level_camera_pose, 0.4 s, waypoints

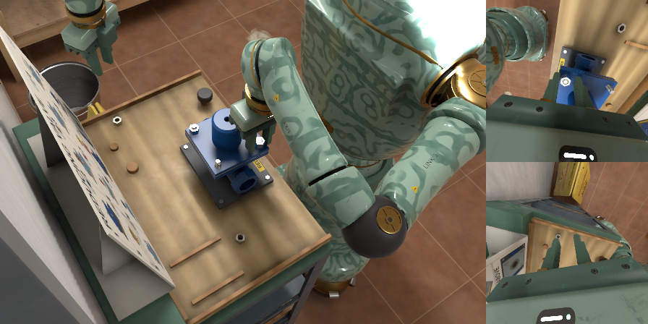R -254 751 704, 0 100 1, 45 -1 89, 27. L 63 769 533, -1 100 0, -84 -1 -55, 27. Base. Camera 898, 4 84 53, 100 -4 0
R437688426500600501545499589027 L516692383499600500416499445027 B500500500

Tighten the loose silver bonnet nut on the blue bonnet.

L516691383500600499465499406027
